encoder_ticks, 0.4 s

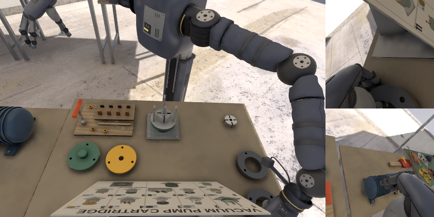R joints 105 33 -75 111 -107 98 -106, 511 -82 1177, 0 0 -100, 100 0 0, 96, tips 15 -12 123, 21 106 124, 4 106 125, -13 107 122, -28 104 102. L joints 71 94 -103 60 135 -44 -56, 355 727 858, -13 0 -99, -99 3 13, 18, tips 15 -33 124, 22 -66 125, 4 -65 125, -13 -60 121, -28 -62 109. Torso joints 701. Base. Camera 670 565 1490, -51 -43 -75, -70 72 6
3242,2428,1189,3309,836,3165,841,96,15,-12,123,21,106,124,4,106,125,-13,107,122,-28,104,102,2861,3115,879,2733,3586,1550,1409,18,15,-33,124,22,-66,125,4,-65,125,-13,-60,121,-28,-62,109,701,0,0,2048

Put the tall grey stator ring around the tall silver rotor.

3241,2434,1191,3314,836,3164,840,96,15,-12,123,21,106,124,4,106,125,-13,107,122,-28,104,102,2878,3077,950,2703,3376,1416,1562,5,20,-70,104,20,-43,116,5,-55,120,-12,-57,120,-28,-62,109,701,0,0,2048
